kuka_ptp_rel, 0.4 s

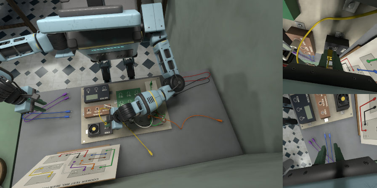R joints 137 78 -92 119 -71 96 -47, 400 -358 224, 0 18 -98, 100 0 1, 25. L joints 91 17 -70 94 79 -66 -22, 496 -78 71, 0 -62 -79, 100 0 0, 16. Torso joints 393. Base. Camera 718 82 932, -40 7 -91, 16 99 0

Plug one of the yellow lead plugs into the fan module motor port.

R: PTP_REL {A1 -0.04, A2 -0.04, A3 -0.03, A4 -0.14, A5 -0.02, A6 -0.01, A7 -0.10}
L: PTP_REL {A1 -0.77, A2 -0.15, A3 -0.32, A4 -0.67, A5 -0.46, A6 0.63, A7 -0.71}
L: GRIP(0.0)
